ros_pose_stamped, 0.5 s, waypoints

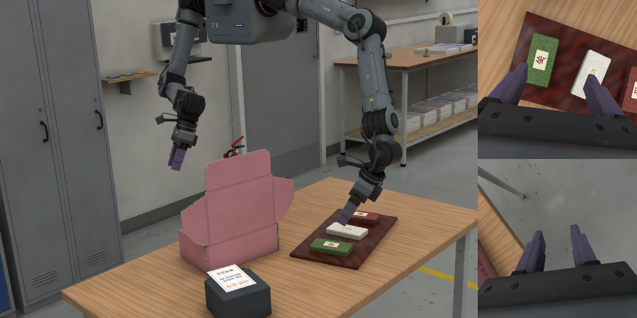R 398 49 966, 35 -14 -93, -37 -93 0, 40. L 229 629 893, 21 -45 -87, -90 -43 0, 86. Base. Camera 1387 1563 1502, -62 -74 -28, -75 65 -6
right_pose: {position: {x: 0.3982, y: 0.0490, z: 0.9662}, orientation: {x: 0.964, y: -0.183, z: 0.190, w: 0.034}}
right_gripper: {position: 0.0399}
left_pose: {position: {x: 0.2288, y: 0.6287, z: 0.8934}, orientation: {x: 0.818, y: -0.514, z: 0.218, w: 0.138}}
left_gripper: {position: 0.0860}
base: {forward: 0.0000, left: 0.0000, turn_left: 0.000}

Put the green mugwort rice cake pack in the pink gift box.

right_pose: {position: {x: 0.3981, y: 0.0487, z: 0.9665}, orientation: {x: 0.964, y: -0.183, z: 0.191, w: 0.035}}
left_pose: {position: {x: 0.2290, y: 0.6286, z: 0.8934}, orientation: {x: 0.818, y: -0.514, z: 0.219, w: 0.138}}
base: {forward: -0.0152, left: 0.0228, turn_left: -0.088}
